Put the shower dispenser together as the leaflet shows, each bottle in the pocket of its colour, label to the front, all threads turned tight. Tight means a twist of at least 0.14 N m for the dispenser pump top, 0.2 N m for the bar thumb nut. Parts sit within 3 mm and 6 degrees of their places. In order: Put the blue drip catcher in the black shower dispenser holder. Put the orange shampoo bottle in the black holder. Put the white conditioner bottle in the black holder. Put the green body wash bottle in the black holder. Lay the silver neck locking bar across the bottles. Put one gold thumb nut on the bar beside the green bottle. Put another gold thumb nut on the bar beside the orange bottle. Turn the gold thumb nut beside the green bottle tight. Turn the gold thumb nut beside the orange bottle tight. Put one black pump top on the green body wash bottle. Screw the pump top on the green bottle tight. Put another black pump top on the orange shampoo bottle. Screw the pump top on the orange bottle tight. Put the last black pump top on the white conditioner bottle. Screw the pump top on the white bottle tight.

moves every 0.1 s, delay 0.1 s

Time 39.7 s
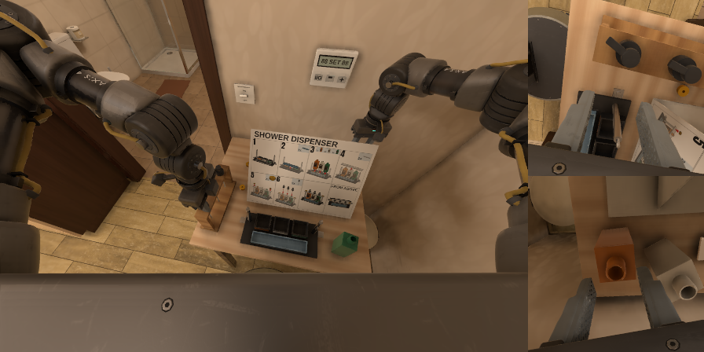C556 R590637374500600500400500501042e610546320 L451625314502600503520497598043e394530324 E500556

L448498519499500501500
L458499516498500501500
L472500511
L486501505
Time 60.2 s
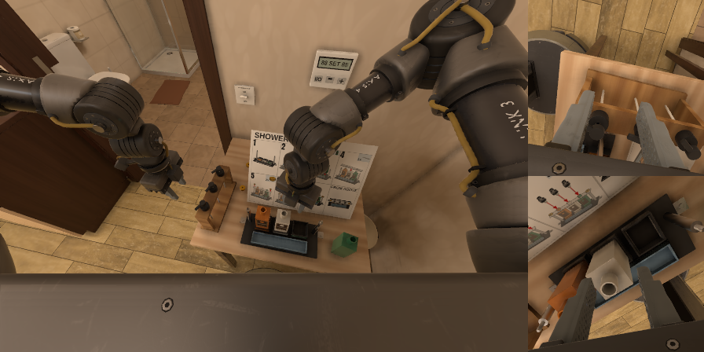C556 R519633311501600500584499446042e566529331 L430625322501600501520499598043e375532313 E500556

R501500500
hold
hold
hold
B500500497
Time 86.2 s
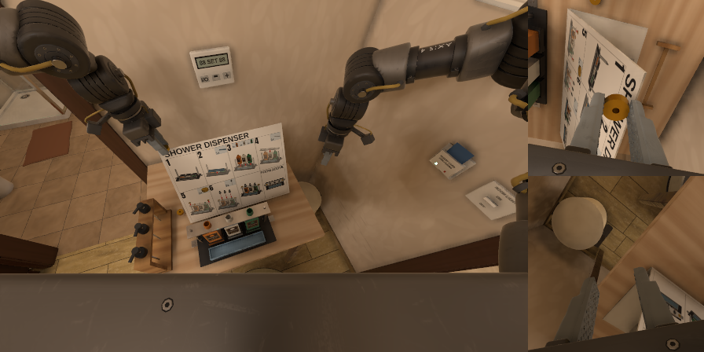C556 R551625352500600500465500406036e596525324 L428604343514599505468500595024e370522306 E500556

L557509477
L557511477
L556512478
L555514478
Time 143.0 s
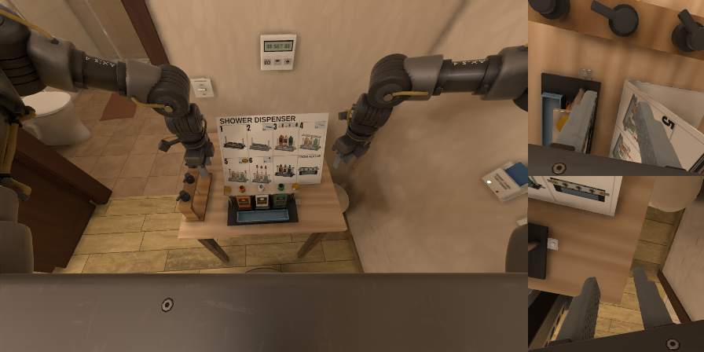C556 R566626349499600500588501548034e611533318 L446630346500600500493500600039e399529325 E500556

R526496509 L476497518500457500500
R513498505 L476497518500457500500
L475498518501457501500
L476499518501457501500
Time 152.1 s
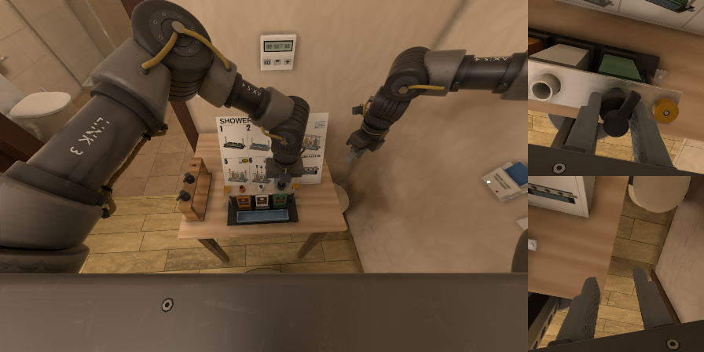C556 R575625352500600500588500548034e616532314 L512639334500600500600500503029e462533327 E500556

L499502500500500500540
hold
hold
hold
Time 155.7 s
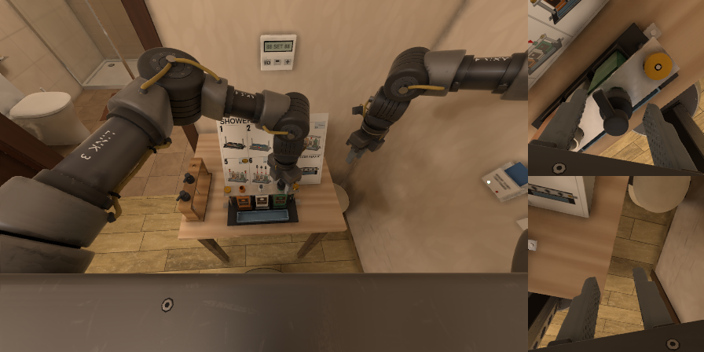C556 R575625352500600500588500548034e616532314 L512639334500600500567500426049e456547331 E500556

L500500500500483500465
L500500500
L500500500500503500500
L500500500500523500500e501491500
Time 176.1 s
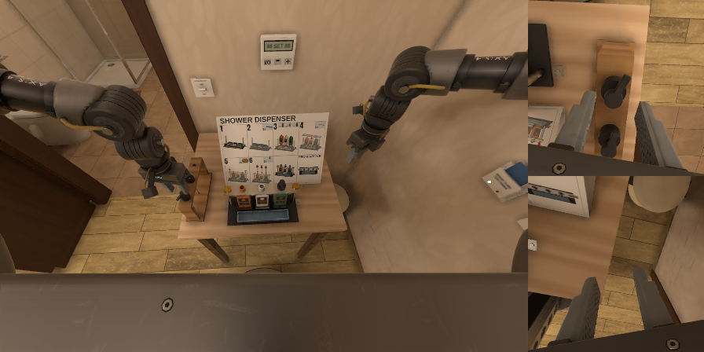C556 R575625352500600500588500548034e617532314 L428630324500600500401500514040e377530314 E500556

L500500500500500500500
hold
hold
L501508501
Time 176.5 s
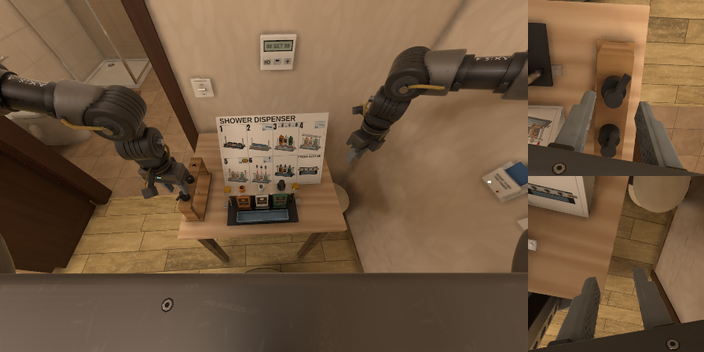C556 R575625352500600500588500548034e616532314 L428630324500600500401500514040e376530314 E500556

L502516503
L502525503
L501528502
L500524500
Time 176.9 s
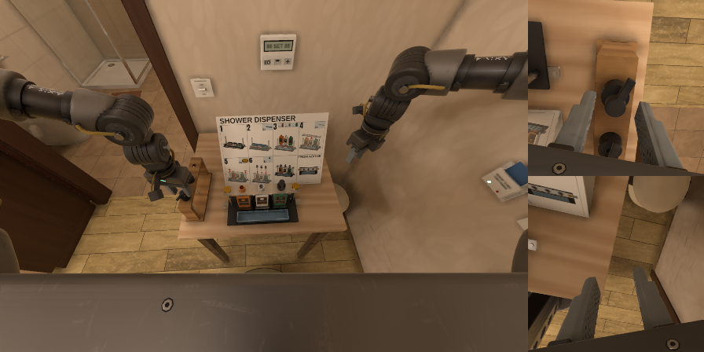C556 R575625352500600500588500548034e616532314 L428637325500600500401500514040e377534315 E500556

L500514499
L500505499
hold
L500500500
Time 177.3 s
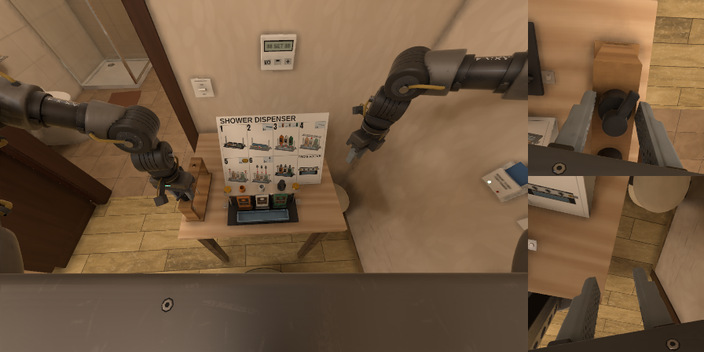C556 R575625352500600500588500548034e616532314 L429642325500600500401500514040e378540317 E500556

L500500500500500500460
hold
L500500500
hold
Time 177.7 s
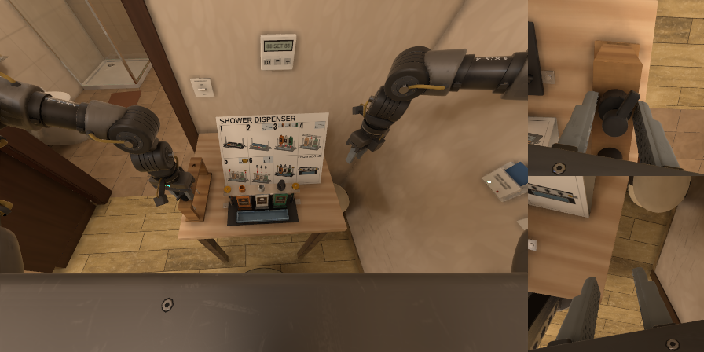C556 R575625352500600500588500548034e616532314 L428642325500600500401500514030e378540317 E500556

hold
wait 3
L500492500
L500482500
L500466500e498471493
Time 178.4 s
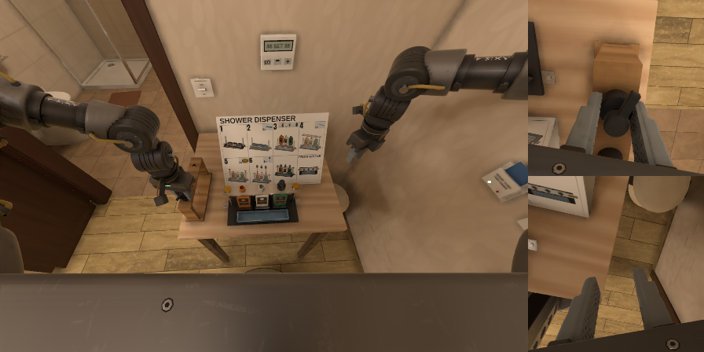C556 R575625352500600500588500548034e616532314 L429642325500600500401500514029e378539317 E500556

L500452500
L500442499
L503441499499499500500
L518450502499494500500
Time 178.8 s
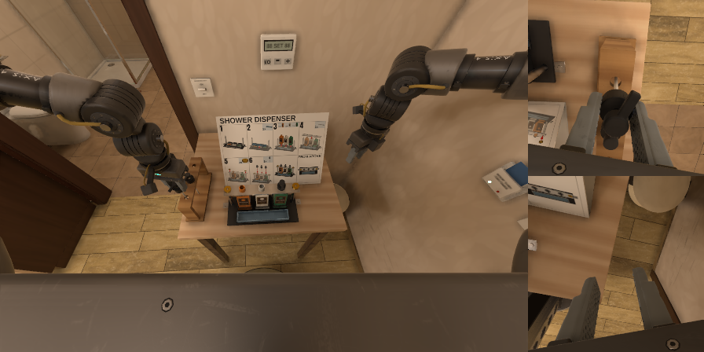C556 R575625352500600500588500548034e616532314 L428625325500600501401500514029e376526312 E500556

L536462506499488500500e533468509
L552477509499484501500e549477522
L559488511500483500500e555486525
L563494510500484500500e557493525
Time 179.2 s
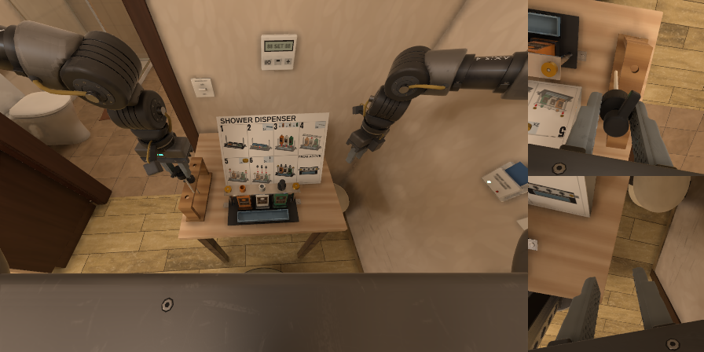C556 R575625352500600500588500548034e617532314 L440609327500600500400500500029e387514314 E500556

L561496510500484500500e557497522
L559499509500484500500e557500519
L556501509500485499500e554503515
L545505507501488499500e542505511
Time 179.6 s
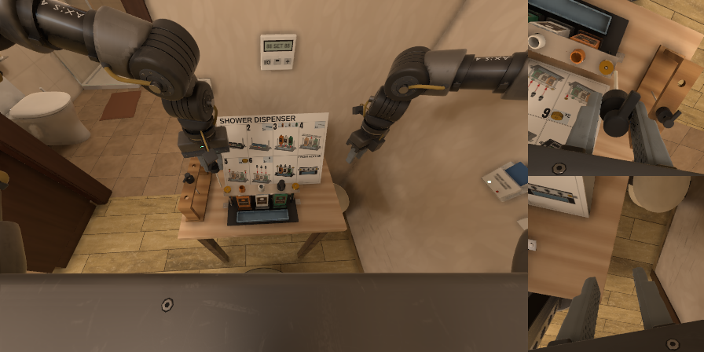C556 R575625352500600500588500548034e616532314 L466608331499600500403499476029e415512324 E500556

L530507504501491499500
L514506502
hold
L499500500500500500500
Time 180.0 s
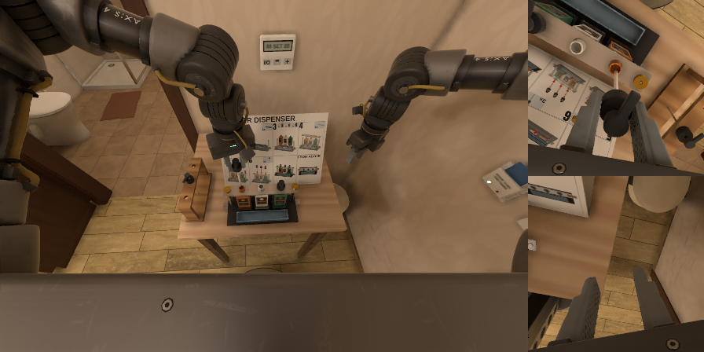C556 R575625352500600500588500548034e616532314 L477610332500600500406500466029e421514326 E500556

hold
hold
L500509500
L499520499
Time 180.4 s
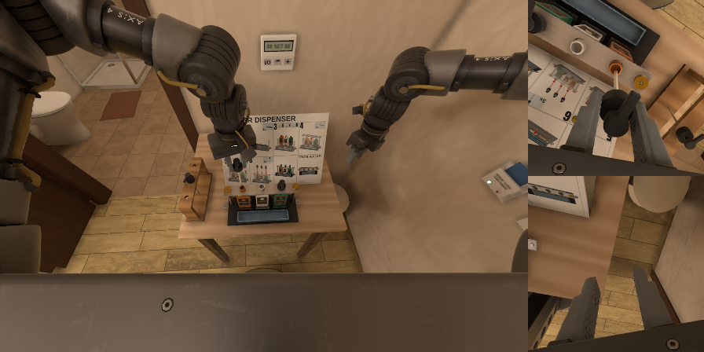C556 R575625352500600500588500548034e616532314 L477610332500600500406500466029e422514326 E500556

L499535499
L499543500
L500549500
L500548500e507535509
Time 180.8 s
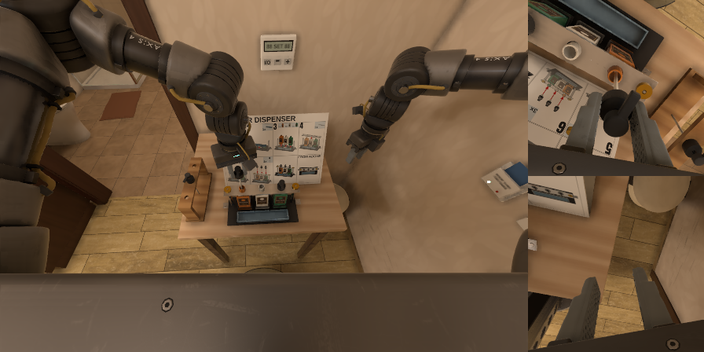C556 R575625352500600500588500548034e616532314 L477621332500600500406500466029e423523330 E500556

L500539500e507527506
L500527499
L500515499
L500509499
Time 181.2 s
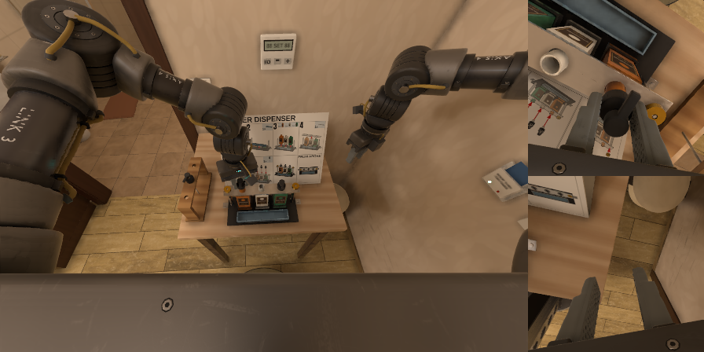C556 R575625352500600500588500548034e616532314 L477637332499600500406500466029e426534332 E500556

hold
hold
L500502500500522500500
L499502500500543500500
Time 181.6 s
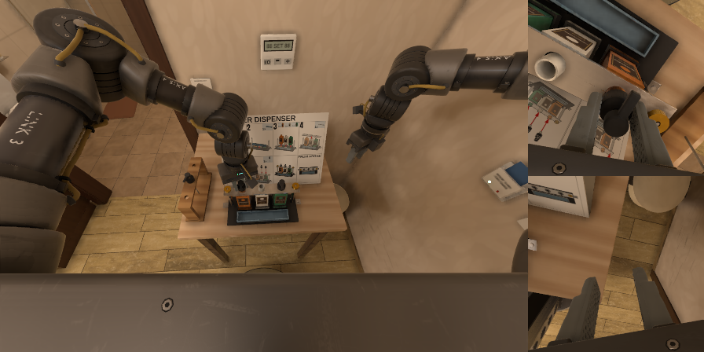C556 R575625352500600500588500548034e616532314 L477639332500600500406500467029e426536333 E500556

L499502500500556500500
L499502500500557500500e505492499
L499502500500557500500
L499502500500557500500
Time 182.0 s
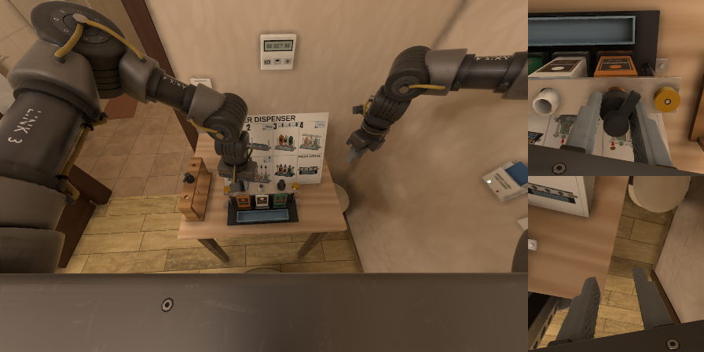C556 R575625352500600500588500548034e616532314 L477639332500600500404500529029e427534333 E500556

L499502500500558500500e507490498
L499502500500558500500
L499502500500558500500
L499502500500557500500e502499500
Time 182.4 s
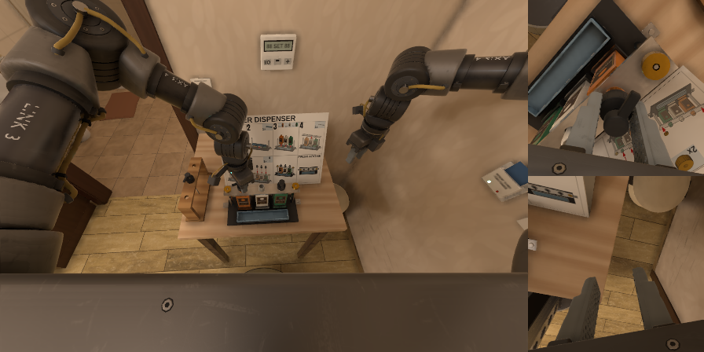C556 R575625352500600500588500548034e616532314 L477639332500600500459500591029e430529332 E500556

L499502500500557500500
L499502500500558500500
L499502500500558500500e504499499
L499502500500557501500e498505501
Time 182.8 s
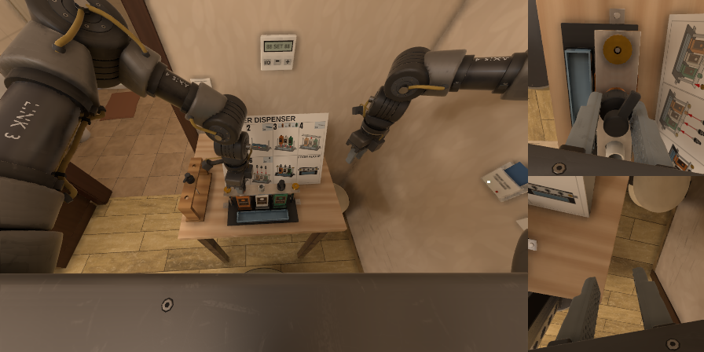C556 R575625352500600500588500548034e616532314 L477639332501600500535500594029e431528331 E500556

L499502500500557501500
L499502500500558500500
L499502500500558500500
L499502500500554500500
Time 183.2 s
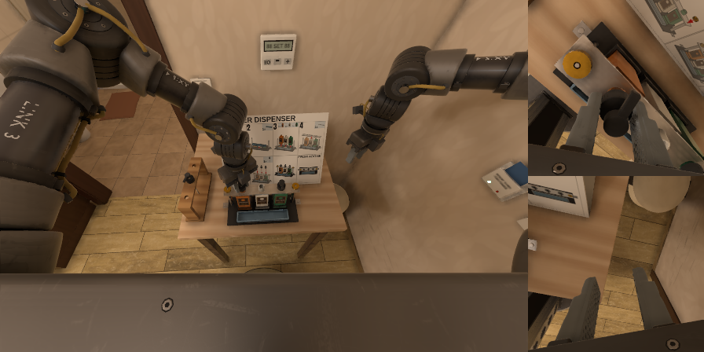C556 R575625352500600500588500548034e616532314 L477639332501600500585499552029e431528331 E500556

L500502500500536501500
L499502500500517501500
hold
hold
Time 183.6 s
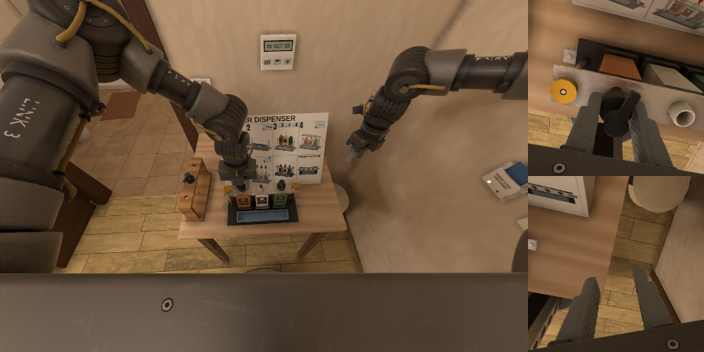C556 R575625352500600500588500548034e616532314 L477639332500600500600500503029e433526331 E500556

L499502500500500500500
L499502500500500500540
hold
hold
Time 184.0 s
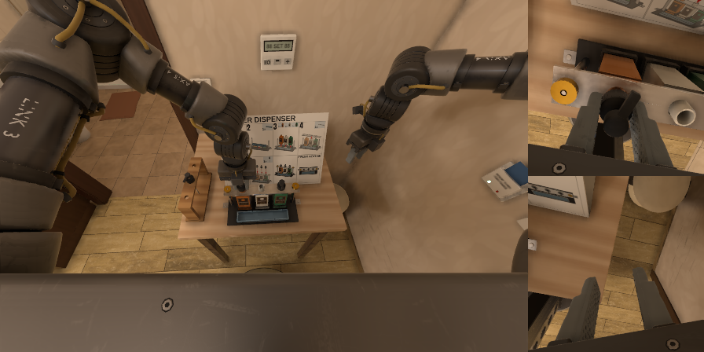C556 R575625352500600500588500548034e616532314 L477640332500600500600500503035e433526331 E500556

hold
hold
hold
L500499500500488500500
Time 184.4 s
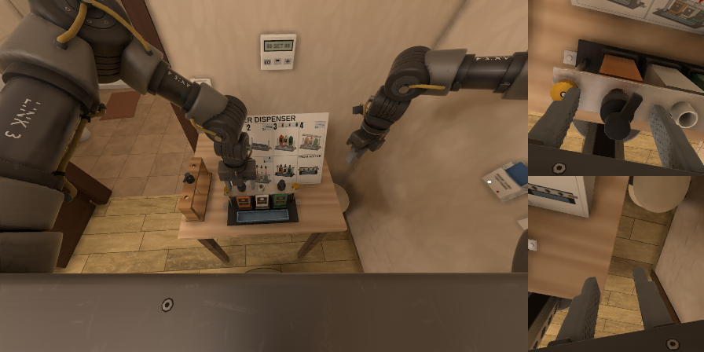C556 R575625352500600500588500548034e616532314 L477640332500600500600500503069e433527331 E500556

L500499500500466500500
L500500500500447500500e494508502
L500500500500440500500
L500500500500438500500
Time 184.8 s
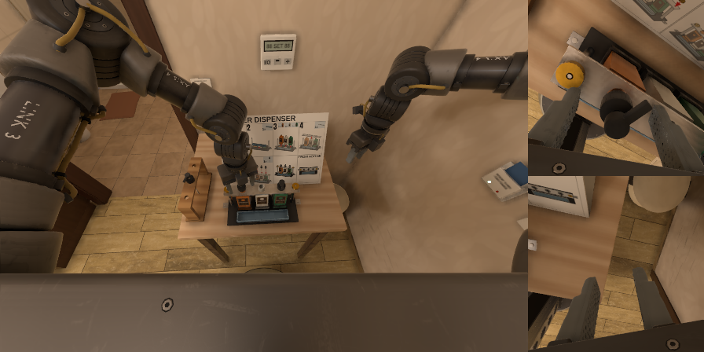C556 R575625352500600500588500548034e616532314 L477640332500600500587500549069e431528331 E500556

L500499500500438500500
L500500500500439500500e493508502
L500500500500439500500
L500500500500439500500
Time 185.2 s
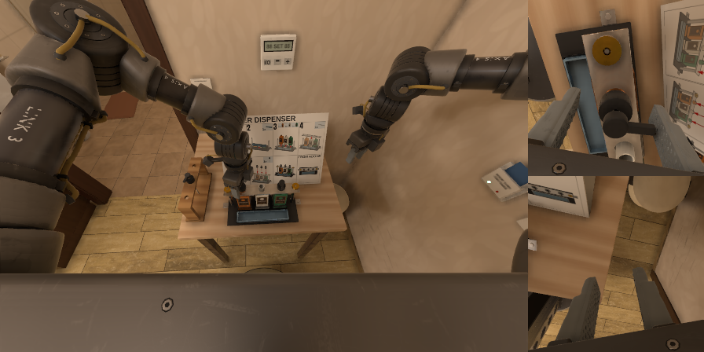C556 R575625352500600500588500548034e616532314 L477640332500600500513500599069e428533332 E500556

L500500499500438500500
L499500500500438500500e494508501
L499500500500439500500
L500499500500439500500
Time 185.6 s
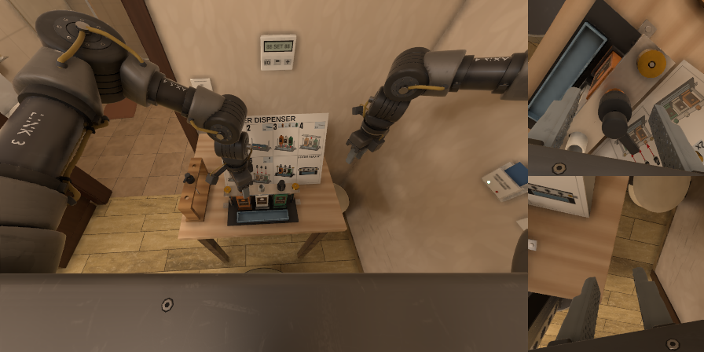C556 R575625352500600500588500548034e616532314 L477640332500600500435500576069e426537333 E500556

L500499499500438500500
L500500499500439500500
L500500500500439500500e499508500
L500500500500439500500
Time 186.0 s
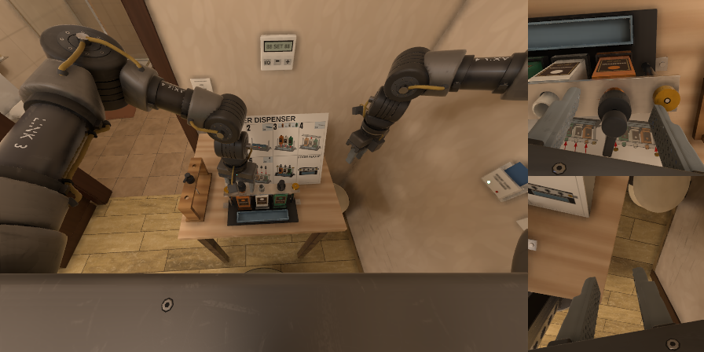C556 R575625352500600500588500548034e616532314 L477640332500600500401500514069e424540333 E500556

L500500500500439500500
L500500499500438500500
L500500500500438501500e499508501
L500500500500439500500
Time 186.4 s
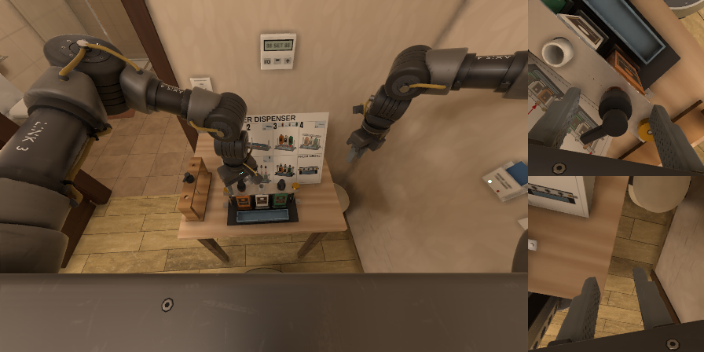C556 R575624352500600500588500548034e616532314 L477639332500600500423500436069e422543333 E500556

L500499500500439500500e501496500
L500500500500438500500
L500499500500439500500e500500500
L500500499500439500500e500501500
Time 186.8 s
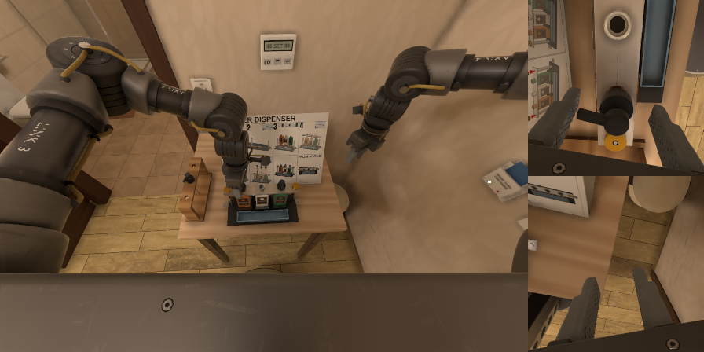C556 R575625352500600500588500548034e616532314 L477639332500600500505500400069e422545333 E500556

L499499500500439500500e500495500
L500500500500439500471
L501499500500438499500e497502500
L500500499500451499460
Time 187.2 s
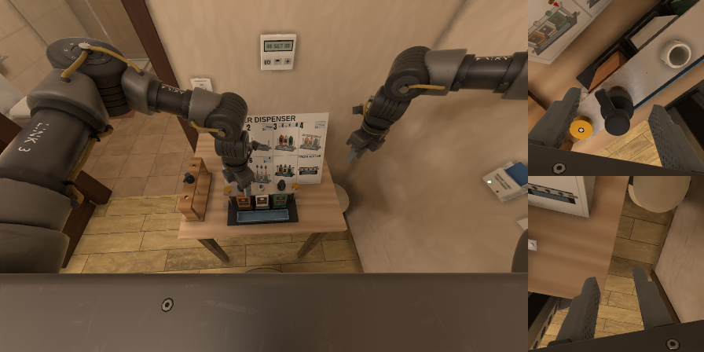C556 R575625352500600500588500548034e616532314 L477639332500600500570500428061e422544333 E500556

L499500500500473500460
L500500500499491500461
L500500500
L500500500500513500500
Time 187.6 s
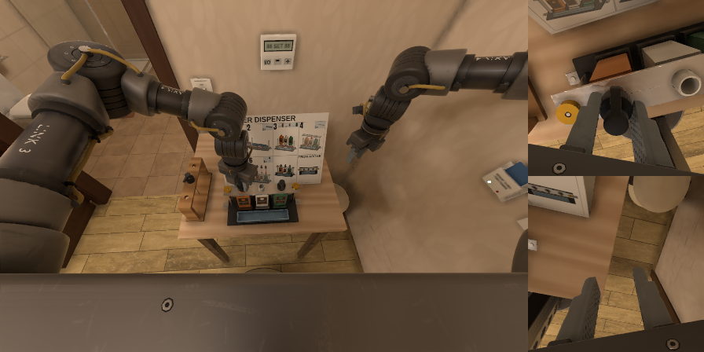C556 R575625352500600500588500548034e616532314 L477639332500600500590500456029e422545333 E500556

L500500499500535500500
L500500500500553500500
L499500500500560500500e506490499
L500500500500562500500
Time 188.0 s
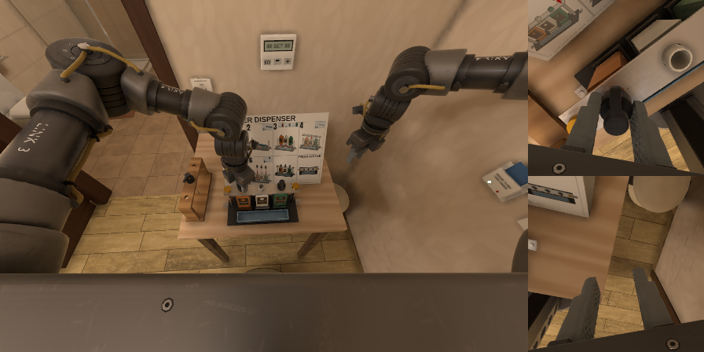C556 R575625352500600500588500548034e616532314 L477639332500600500550500413029e422543333 E500556

L500500499500562500500
L500500499500562500500
L499501499500562500500e505489500
L499500499500563501500
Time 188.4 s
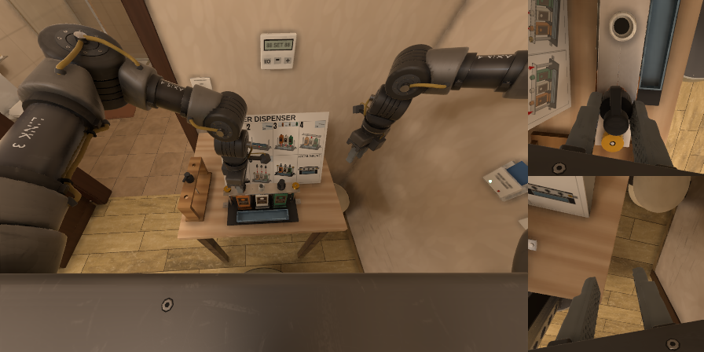C556 R575624352500600500588500548034e616532314 L477639332500600500479500402029e423540333 E500556

L499500500500562501500
L500500500500562501500
L499500500500562500500e506489498
L499500500500562500500
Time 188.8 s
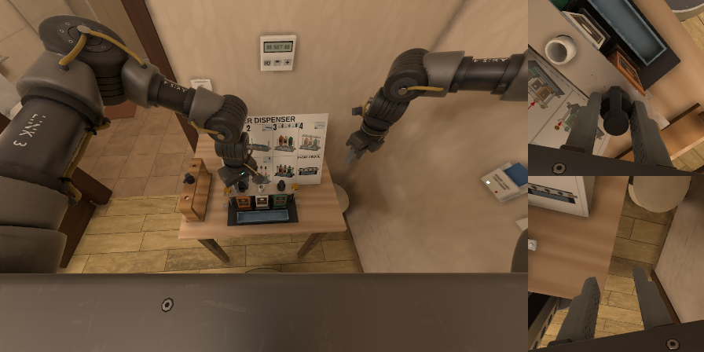C556 R575626352500600500588500548034e616532314 L477640332500600500409500459029e426536333 E500556

L499500500500562500500
L500500499500562501500
L500500499500562501500e511487498
L499500500500562501500
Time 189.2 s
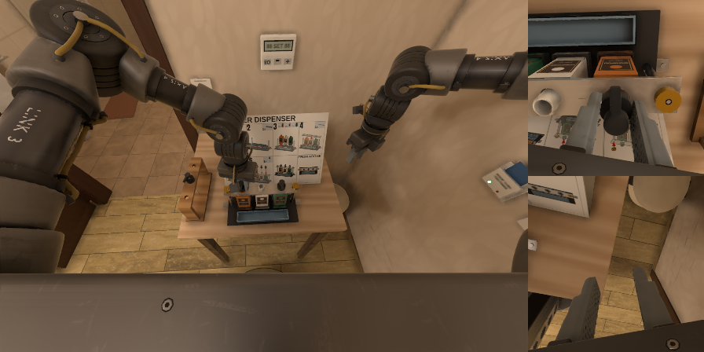C556 R575625352500600500588500548034e616532314 L477639332500600500408500540029e429532332 E500556

L499500500500562500500
L499500500500562500500
L499500500500562500500e504496499
L499500500500562500500e501500500
